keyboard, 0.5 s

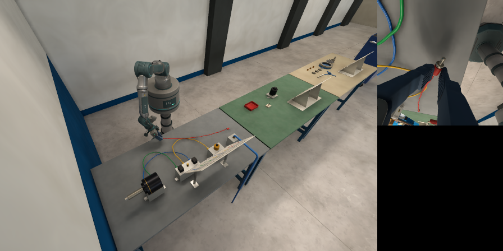R -225 1139 952, 40 91 10, -30 3 95, 14. Base. Camera 1196, 1 72 70, 100 -2 0

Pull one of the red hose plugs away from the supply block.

> a8 f35 s1 i1 q3 x14
